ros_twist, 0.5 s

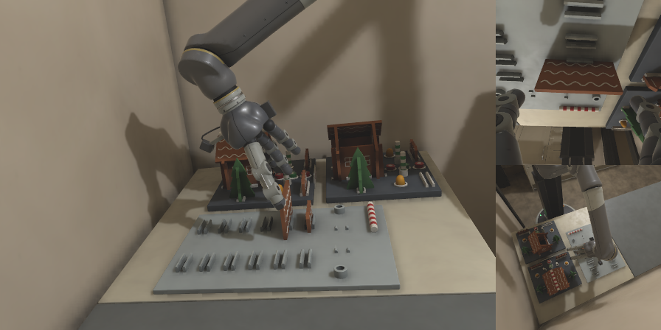R 671 -65 110, -42 4 -91, -12 -99 1, 150, tips 0 -88 176, 30 124 157, 0 85 179, -30 124 157. Base. Camera 650 856 446, 9 -95 -30, -99 -5 -13

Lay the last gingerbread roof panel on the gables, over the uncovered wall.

twist: {linear: {x: -0.001, y: 0.001, z: -0.081}, angular: {x: 0.00, y: 0.00, z: 0.00}}
gripper: {position: 0.130}
thumb: {thumb_x: 0.000, thumb_y: 0.018, thumb_z: 0.006}
index: {index_x: 0.000, index_y: -0.012, index_z: 0.010}
middle: {middle_x: 0.000, middle_y: -0.030, middle_z: 0.008}
ring: {ring_x: 0.000, ring_y: -0.010, ring_z: 0.010}
cmd_vel: {linear: {x: 0.000, y: 0.000}, angular: {z: 0.000}}
